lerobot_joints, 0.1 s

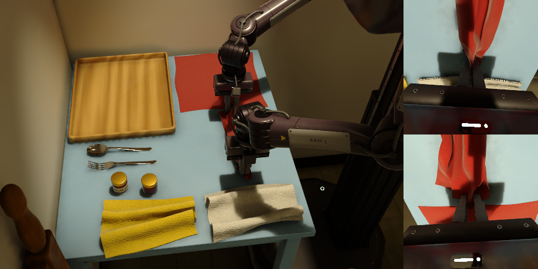R joints -8 18 -22 87 -38 -68 -29, 336 -162 37, 0 0 -100, 100 0 0, 12. L joints 2 16 -39 81 -39 -68 -14, 339 77 34, 0 0 -100, -100 1 0, 3. Torso joints 944. Base. Camera 548 810 1039, -8 -65 -75, -99 12 0
{"right_j1.pos": -8.0, "right_j2.pos": 18.0, "right_j3.pos": -21.6, "right_j4.pos": 87.0, "right_j5.pos": -38.3, "right_j6.pos": -68.0, "right_j7.pos": -29.0, "right_grip.pos": 11, "left_j1.pos": 2.5, "left_j2.pos": 15.7, "left_j3.pos": -38.6, "left_j4.pos": 80.6, "left_j5.pos": -39.2, "left_j6.pos": -67.9, "left_j7.pos": -14.1, "left_grip.pos": 3, "t1.pos": 943.8, "forward.pos": 0.0, "left.pos": 0.0, "turn_left.pos": 0.0}

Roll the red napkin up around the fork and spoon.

{"right_j1.pos": -7.8, "right_j2.pos": 18.7, "right_j3.pos": -23.2, "right_j4.pos": 85.8, "right_j5.pos": -36.6, "right_j6.pos": -66.5, "right_j7.pos": -29.3, "right_grip.pos": 9, "left_j1.pos": 3.2, "left_j2.pos": 16.0, "left_j3.pos": -40.2, "left_j4.pos": 78.9, "left_j5.pos": -37.4, "left_j6.pos": -66.1, "left_j7.pos": -14.6, "left_grip.pos": 4, "t1.pos": 943.8, "forward.pos": 0.0, "left.pos": 0.1, "turn_left.pos": 0.0}
